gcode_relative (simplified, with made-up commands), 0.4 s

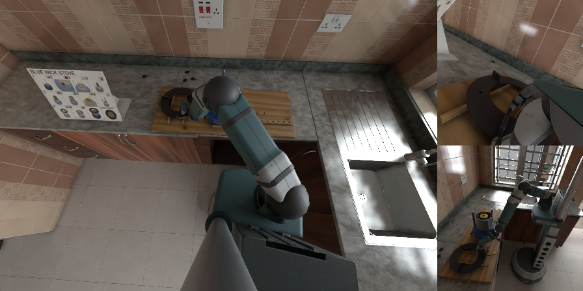R 486 525 63, -1 43 -90, 89 42 18, 35, tips 13 12 124, 15 81 125, 6 44 74. Base. Head 12 67. Camera -3 184 832, 38 8 -92, 20 -98 0

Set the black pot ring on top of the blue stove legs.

G91 G1 X0.0 Y0.0 Z0.0 A0.0 B0.0 C0.0 S14.0
M100 (thumb) 1.9 19.0 -3.6
M100 (index) 2.4 -23.0 -4.0
M100 (middle) 0.0 -0.1 -1.7
